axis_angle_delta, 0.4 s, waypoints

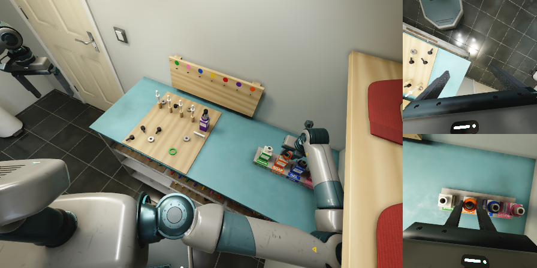R 330 -767 139, 24 -16 -96, -54 -84 0, 41. L 640 288 307, 0 0 -100, 0 100 0, 128. Base. Camera -26 -279 894, 56 -9 -82, -11 -99 4

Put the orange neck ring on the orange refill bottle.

right position: 0.5 -0.2 -0.5; rotation: 0.55 0.83 0.00 13.1; gripper: 3.1
left position: 0.0 0.0 0.0; rotation: -0.72 -0.69 0.00 0.1
base: 0.0 0.0 0.0
